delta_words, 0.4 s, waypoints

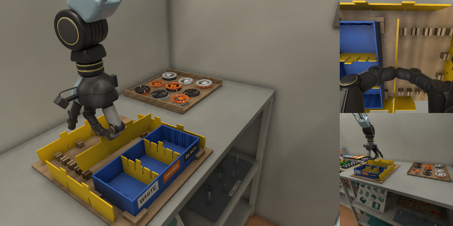R -194 361 541, -1 100 0, -77 -1 63, 0, tips 0 -12 158, 30 112 166, 0 7 160, -30 113 166. Base. Camera 1339, -3 49 87, 100 5 0

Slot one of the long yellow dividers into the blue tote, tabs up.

R right 40 up 52 near 28 tipnear 1t500509494i500496503m500486491r500496503
